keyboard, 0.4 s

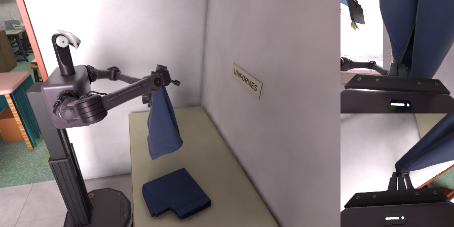R -78 439 1132, -19 30 93, -28 90 -35, 2. L -113 643 1154, 21 6 -98, 98 0 21, 3. Base. Camera 1033, -1 52 86, 100 1 0

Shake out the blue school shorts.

R> f4 x2 L> a3 r14 w18 x3
